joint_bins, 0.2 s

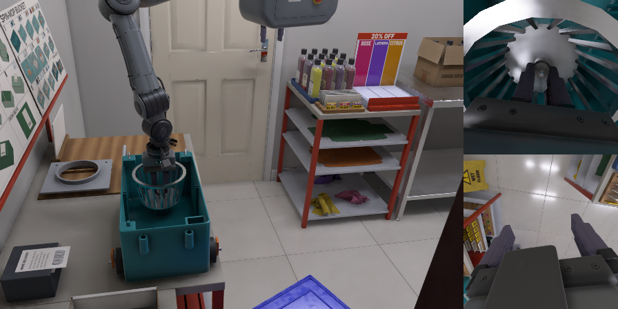R joints 101 49 -118 95 -70 6 135, 502 -329 343, 0 0 -100, 0 -100 0, 94. L joints -35 82 -86 93 31 -9 65, -146 542 95, 0 0 -100, 32 95 0, 23. Torso joints 708. Base. Camera -1148 916 795, 74 -47 -48, -51 -86 4

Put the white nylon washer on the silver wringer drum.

128 128 128 128 128 128 128 255 129 125 129 125 127 128 128 35 128 128 128 128
